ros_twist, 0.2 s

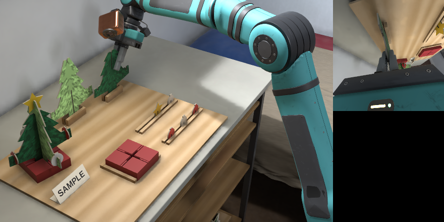R 851 -203 110, 5 57 -82, -100 9 0, 7. Camera 134 877 842, 36 -73 -57, -89 -45 1

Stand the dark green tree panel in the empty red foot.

twist: {linear: {x: 0.000, y: 0.000, z: 0.000}, angular: {x: 0.00, y: 0.00, z: 0.00}}
gripper: {position: 0.000}
